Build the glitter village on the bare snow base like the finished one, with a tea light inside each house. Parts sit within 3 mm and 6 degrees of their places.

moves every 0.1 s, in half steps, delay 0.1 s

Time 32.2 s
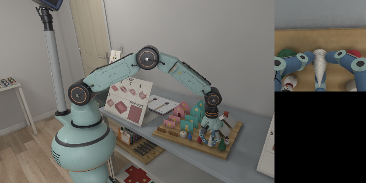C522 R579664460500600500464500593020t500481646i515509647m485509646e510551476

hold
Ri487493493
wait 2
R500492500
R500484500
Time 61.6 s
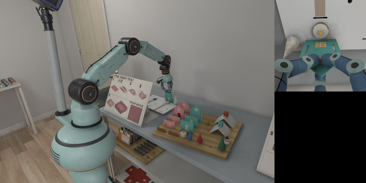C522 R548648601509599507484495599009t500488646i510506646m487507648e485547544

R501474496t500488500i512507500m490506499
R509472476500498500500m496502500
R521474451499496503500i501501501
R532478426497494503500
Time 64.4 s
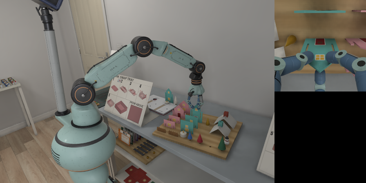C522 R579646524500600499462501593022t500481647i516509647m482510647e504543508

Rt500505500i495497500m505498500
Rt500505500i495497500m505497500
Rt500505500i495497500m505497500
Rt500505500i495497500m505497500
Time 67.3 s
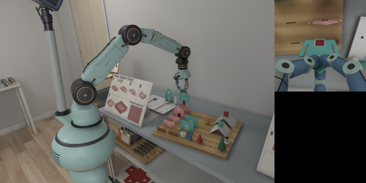C522 R564626548502600500469501595000t500492646i506502646m491505646e489528517

R448480589502508499500
R448482589502508499500
R448486591503508501500
R448498591503508501500
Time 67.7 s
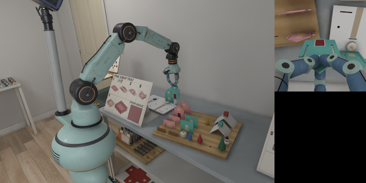C522 R552622568504600501475500597000t500492646i506502646m491505646e482526525

R448514589502508499500
R454536577502506499500
R462556563502504499500
R477574544500504500500
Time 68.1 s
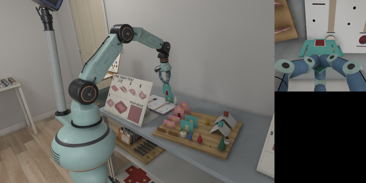C522 R542625587504600502481499598000t500492646i506502646m491505646e479528534

R487580525
R493566511
R497546503
R500522500502500499500
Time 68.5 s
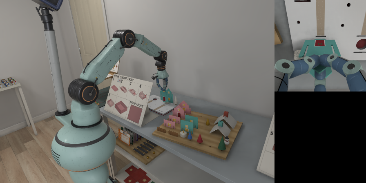C522 R538640593504600501482499598000t500492646i506502646m491505646e480536540

hold
hold
hold
R500502500
R500504500
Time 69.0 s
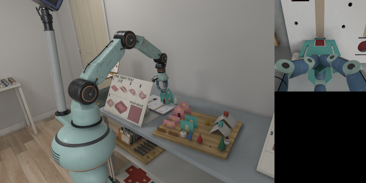C522 R538643593504600502482499598000t500492646i506502646m491505646e481537541

R500506500
R500508500
R500510500
R499512498
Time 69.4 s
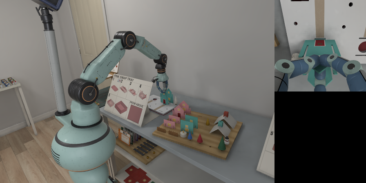C522 R538644593504600502482499598000t500492646i506502646m491505646e481538541

R496510495503500497500
R494506494506500494500
R494502496504500494500
Rm514492491
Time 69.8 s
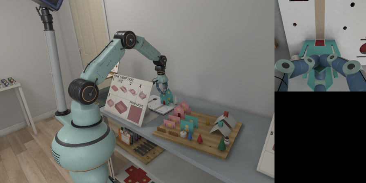C522 R537647593506600504482497598000t500492646i506502646m491505646e481537540

hold
Rm514492492
hold
Rt500507497i489495494m510494494
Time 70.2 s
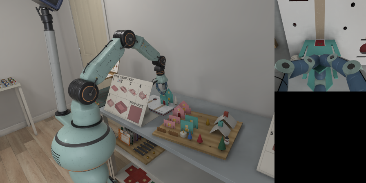C522 R537647593507600505482496598000t500492646i506502646m491505646e480536540

Rt500502499i496498498m504498498
Rt500499500i501501500m499501500
R500502500t500497500i503502500m498501500
Rt500495500i504503500m496502500
Rt500483500i516510500m486508499
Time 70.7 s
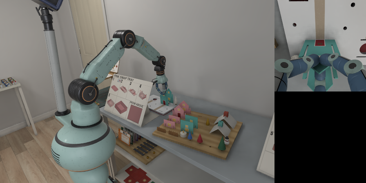C522 R537647593507600505482496598005t500489646i508503646m489506647e480536540

R500498500i516510500
R500486500i512508500m491506500
R502474499
R506466494
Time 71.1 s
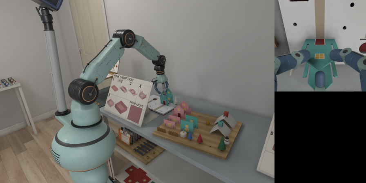C522 R537645593507600505482496598037t500474646i523513646m477513646e480535540

R514464485
R529472467498498501500
R544486447499494503500
R555498431499494503500
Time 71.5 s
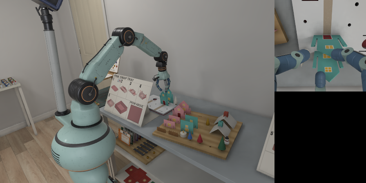C522 R541638587507600504481497598039t500473646i524514646m476514646e480532537

R558504421498494501500
R554510415498494501500
R548510410496494501500
R542510406496492501500
